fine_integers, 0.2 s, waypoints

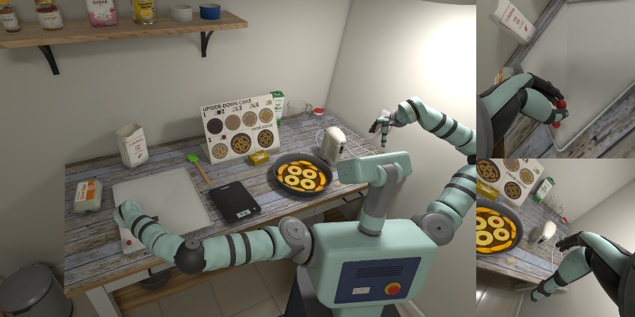R 471 -197 342, 0 0 -100, 100 0 0, 81, tips 13 -10 103, 18 89 104, 3 90 105. L 289 740 59, -12 -4 -99, -95 -28 13, 15, tips 13 -25 104, 20 -53 106, 6 -52 105. Base. Camera -413 461 964, 78 -9 -62, -9 -100 4
47053,-19707,34217,-22203,-22201,70,8060,1263,-1036,10330,1783,8899,10428,340,8963,10528,28942,74001,5894,24290,-18182,-1129,1482,1287,-2490,10435,2017,-5279,10557,575,-5185,10489,0,0,0

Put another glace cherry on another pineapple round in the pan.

47020,-19753,34217,-22197,-22195,57,8060,1258,-1031,10331,1785,8896,10429,337,8961,10529,29107,73839,6532,24291,-18183,-1129,1306,1292,-2688,10390,1995,-5145,10527,477,-5189,10491,1,0,-1
